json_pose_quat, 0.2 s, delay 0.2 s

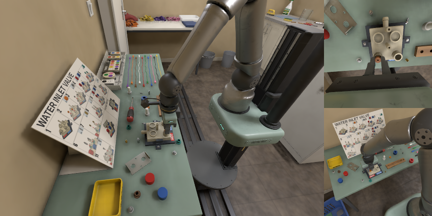R 428 152 888, 0 0 -100, -1 -100 0, 17. Base. Camera 515 555 1379, -11 -73 -67, -99 13 3
{"arm": {"position": [0.428, 0.152, 0.888], "rotation": [0.000, -1.000, 0.004, 0.000], "gripper": 0.017}, "base": [0.000, 0.000, 0.000]}

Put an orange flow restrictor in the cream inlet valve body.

{"arm": {"position": [0.428, 0.152, 0.885], "gripper": 0.032}}
